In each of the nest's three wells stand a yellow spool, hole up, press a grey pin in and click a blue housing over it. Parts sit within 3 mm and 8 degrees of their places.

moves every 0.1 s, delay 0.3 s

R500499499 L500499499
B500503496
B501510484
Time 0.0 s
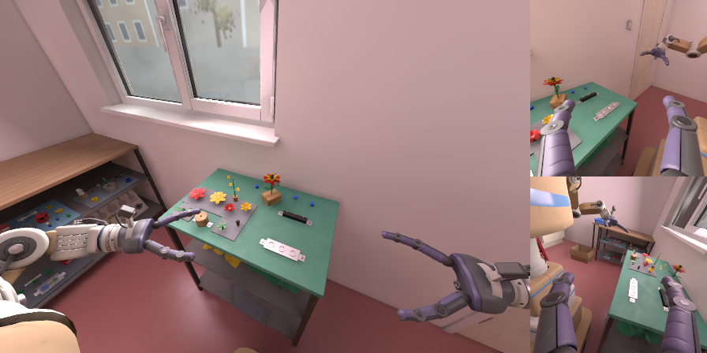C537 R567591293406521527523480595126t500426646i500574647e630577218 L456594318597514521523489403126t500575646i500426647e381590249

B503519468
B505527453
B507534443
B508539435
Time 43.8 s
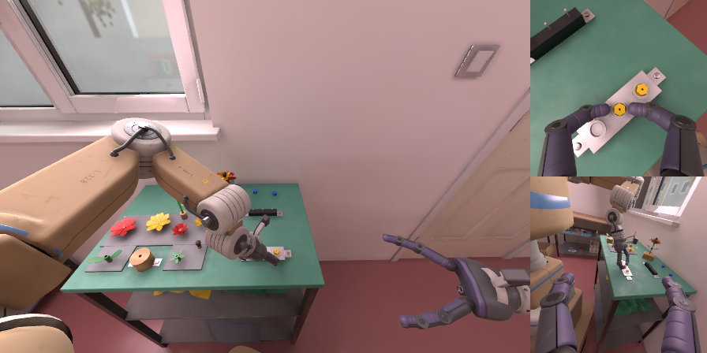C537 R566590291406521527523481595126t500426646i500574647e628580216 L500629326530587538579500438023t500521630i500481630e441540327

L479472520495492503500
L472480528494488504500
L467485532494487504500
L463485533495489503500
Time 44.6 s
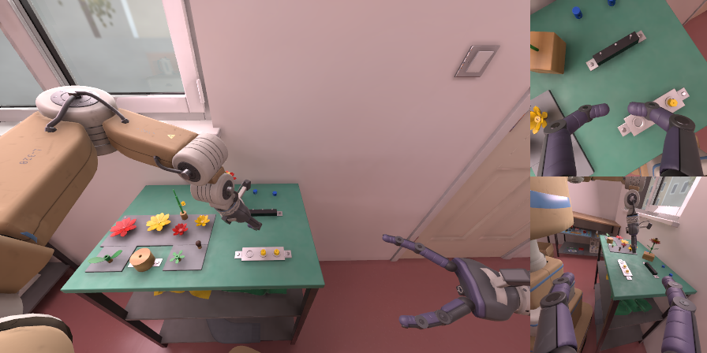C537 R566591291406521527523481595126t500426646i500574647e628580216 L483612341517593534589499455023t500520630i500480630e423526324

L458484528497493502500
L458484528498493502500
L458488526497492502500
L457492526497491501500
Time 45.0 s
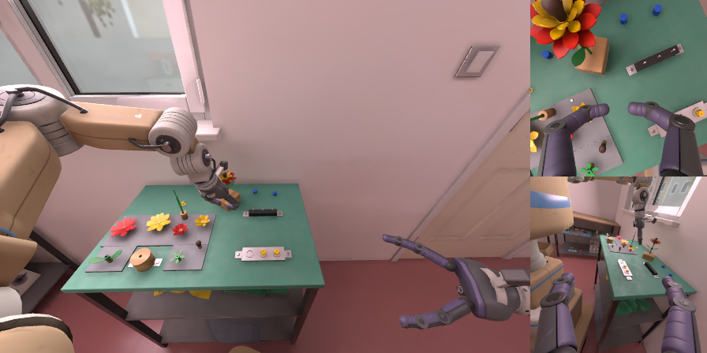C537 R566591291406521527523481595126t500426646i500574647e628580216 L466606354512595530594499466023t500520630i500480630e408525319

L457500523497488501500
L458508520496485501500
L460515516496484501500
L463520513496483501500
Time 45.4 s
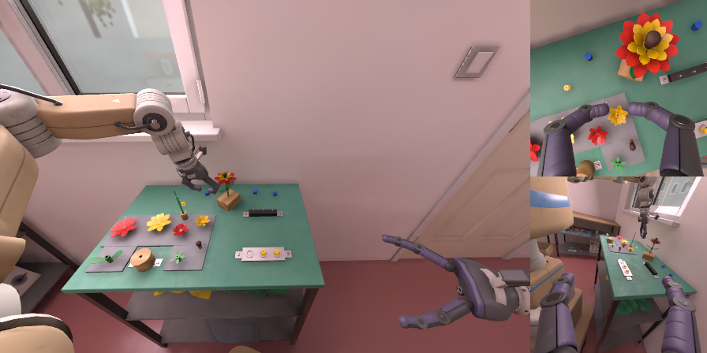C537 R566591291406521528524481595126t500426646i500574647e628580216 L447602366507596526597499477023t500520630i500480630e401524315

L468522510496483501500
L473522507497484501500
L477520506498486500500
L481518505498490500500
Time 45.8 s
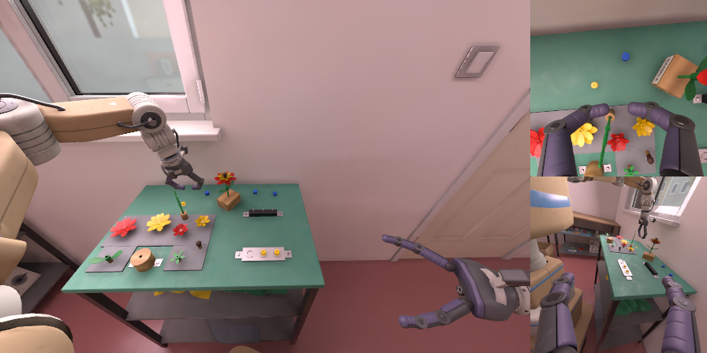C537 R566591291406522528523481595126t500426646i500574647e628580216 L430608374501598521600499501023t500520630i500480630e400528316

L487518503499495500500
L491518502500498501500
L495513501
L498508500
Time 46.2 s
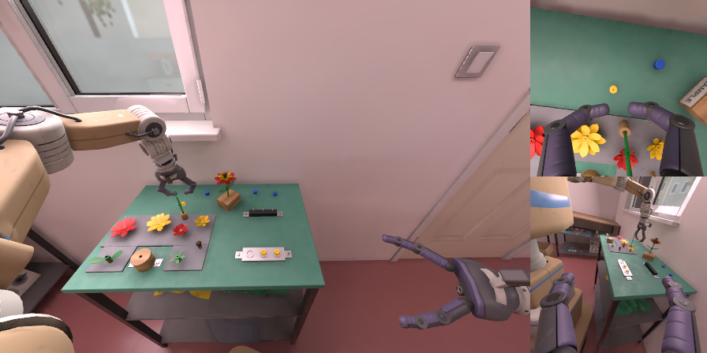C537 R566591291406522527523481595126t500426646i500574647e628580216 L419617377498599515598499521023t500520630i500480630e402533318

L500503500
hold
hold
hold
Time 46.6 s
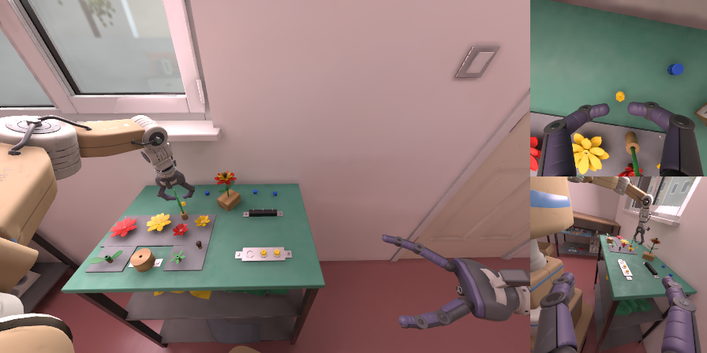C537 R566591291406522527523481595126t500426646i500574647e628580216 L416624378496599515597500523023t500520630i500480630e403537319

hold
hold
L501498498
hold
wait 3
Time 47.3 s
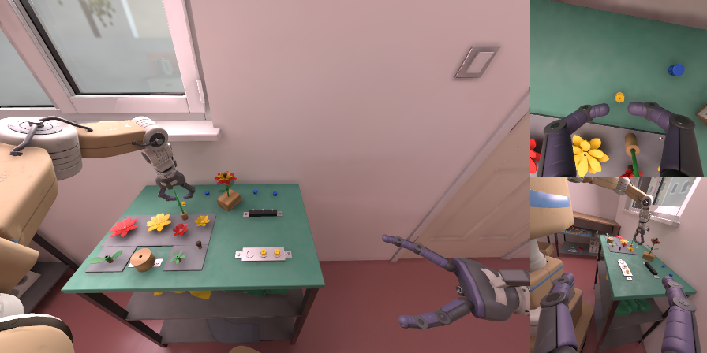C537 R566591291406522527523481595126t500426646i500574647e628580216 L417624378496599515597500522023t500520630i500480630e403537319

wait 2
L500505500
L500512501
L500515502
L500515501
L500511500
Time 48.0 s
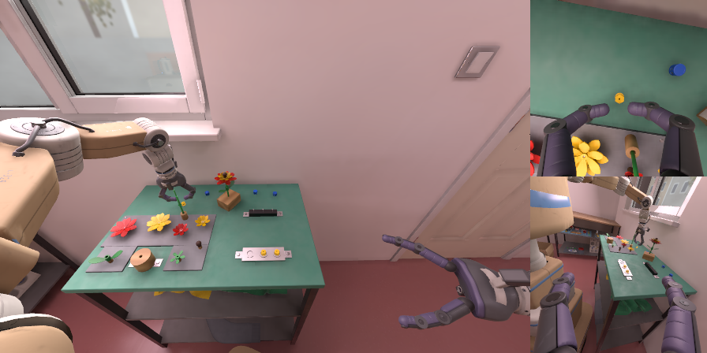C537 R566591291406522527523481595126t500426646i500574647e628580216 L417626378496599515597500522023t500520630i500480630e403537319

L500506500
L500502499
hold
hold
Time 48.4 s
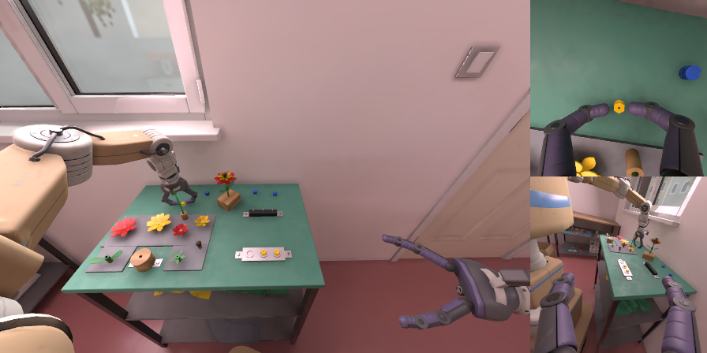C537 R566591291406522527523481595126t500426646i500574647e628580216 L417632379496599515597500522023t500520630i500480630e405541320

L500498499
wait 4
Lt500495499i500505500
hold
Lt500495500i500505500
Lt500497500i500505500
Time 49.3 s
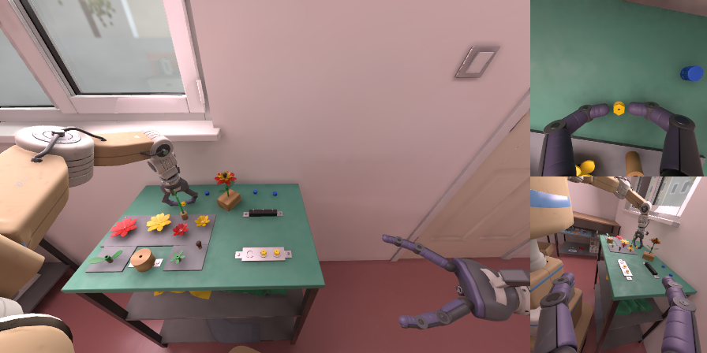C537 R566591291406522527523481595126t500426646i500574647e628580216 L417633379496599515597500522023t500520630i500480630e406542320

Lt500498500i500505500
Lt500501500i500501500
Lt500501499i500502499
hold
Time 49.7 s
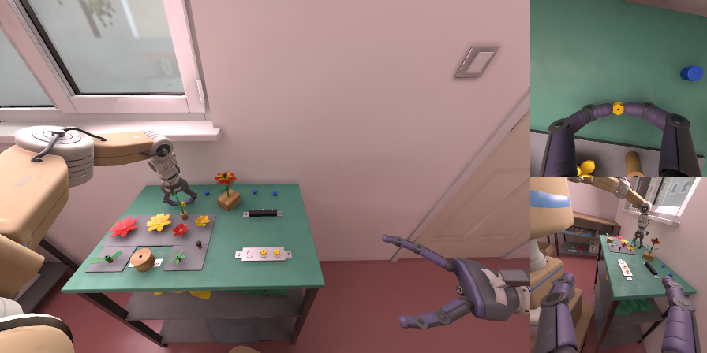C537 R566591291406522527523481595126t500426646i500574647e628580216 L417633379496599515597500522013t500515630i500485631e406542320

Lt500498499i500503499
hold
Li500502499
hold
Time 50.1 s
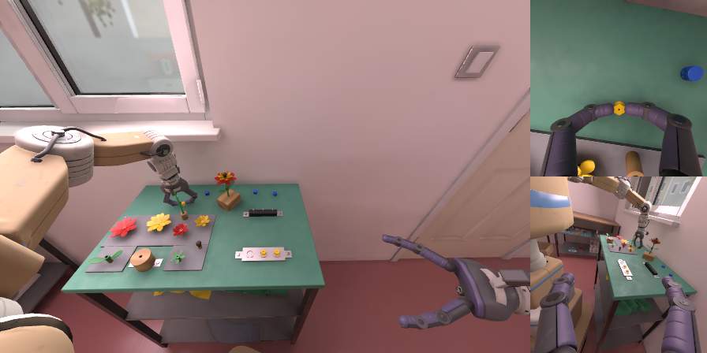C537 R566591291406522527523481595126t500426646i500574647e628580216 L417633379496599515597500522013t500516630i500487631e406542320

hold
L500490498
L501480498
L506467497
